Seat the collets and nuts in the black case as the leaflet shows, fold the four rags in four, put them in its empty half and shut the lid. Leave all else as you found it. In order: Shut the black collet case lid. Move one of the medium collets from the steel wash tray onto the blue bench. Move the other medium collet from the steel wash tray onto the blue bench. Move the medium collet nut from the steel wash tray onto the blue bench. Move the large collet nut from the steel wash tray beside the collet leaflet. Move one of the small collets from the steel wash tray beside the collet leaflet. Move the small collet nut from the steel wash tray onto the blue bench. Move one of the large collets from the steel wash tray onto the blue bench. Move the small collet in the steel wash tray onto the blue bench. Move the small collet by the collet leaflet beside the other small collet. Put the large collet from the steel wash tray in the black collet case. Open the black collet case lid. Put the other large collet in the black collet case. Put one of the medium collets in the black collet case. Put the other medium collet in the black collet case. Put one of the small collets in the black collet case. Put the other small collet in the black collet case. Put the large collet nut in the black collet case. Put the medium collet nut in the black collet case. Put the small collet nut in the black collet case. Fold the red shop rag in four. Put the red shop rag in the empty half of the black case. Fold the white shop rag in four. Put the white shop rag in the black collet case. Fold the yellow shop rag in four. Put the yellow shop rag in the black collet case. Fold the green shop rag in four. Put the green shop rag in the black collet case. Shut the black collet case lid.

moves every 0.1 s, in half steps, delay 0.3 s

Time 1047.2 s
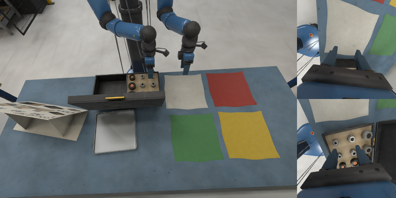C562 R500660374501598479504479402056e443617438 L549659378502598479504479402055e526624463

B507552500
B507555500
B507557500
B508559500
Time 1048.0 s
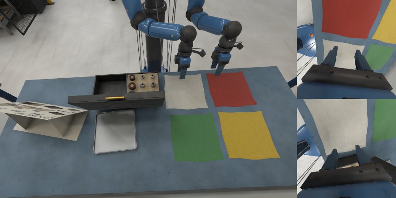C562 R550660371502598479504479402056e491617436 L600660376502598479504479402055e574624460

B507554500
B507551500
B506547500
B506543500
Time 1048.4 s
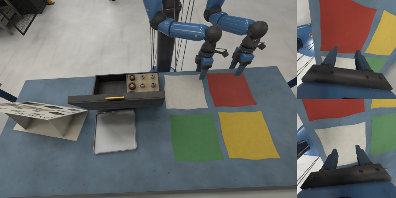C562 R573660370501598479505479402056e516617434 L623660375502598479505479402055e600624459

B505538500
B504532500
B503526500
B503520500
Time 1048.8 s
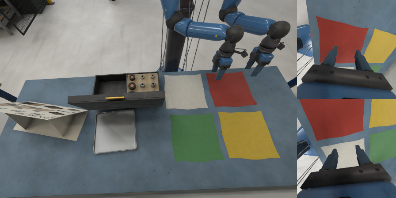C562 R596660369501598479505479402056e536617433 L646660373502598479505479402055e619624458

B502513500
B501506500
hold
hold
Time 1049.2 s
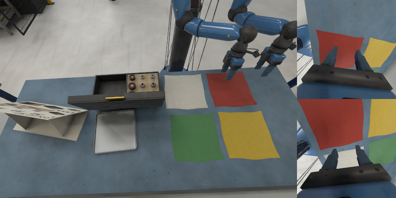C562 R605660369501598479505479402056e545617433 L655660373502598479505479402055e629624458

hold
hold
hold
hold
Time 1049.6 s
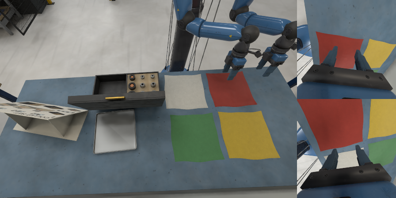C562 R605660368502598479505479402056e546617433 L655660373502598479505479402055e629624458

hold
hold
hold
E508495
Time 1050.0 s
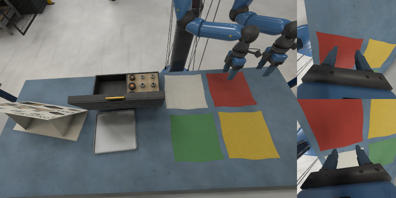C562 R606660369501598479505479402056e546617433 L656660373502598479505479402055e629624458

E524484
E536476
E533478
hold
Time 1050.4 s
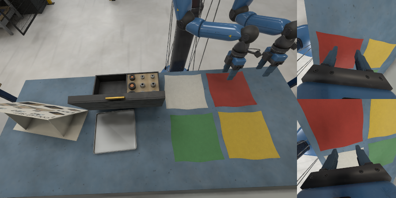C562 R605660369502598479505479402056e546617433 L655660373502598479505479402055e629624458

hold
hold
hold
hold
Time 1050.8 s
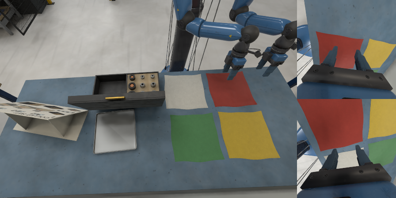C562 R606660369501598479505479402056e546617433 L655660373502598479505479402055e629624458

hold
R500502500 L500502500
R498518500504500500500 L498518500504500500500
R494536502508500501500 L494536498508500501500
R492552501512500501500 L490552495512500501500
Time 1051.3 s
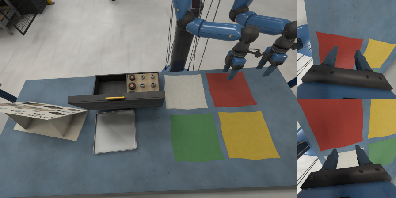C562 R606661368502598480505480402056e546617433 L655660373502598480505479402055e629624458

R494566500516500501500 L489566493516500501500
R492576499518500501500 L489576493518500501500
R490580501518500501500 L489580493518500501500
R492574501514500499500 L490574495514500501500
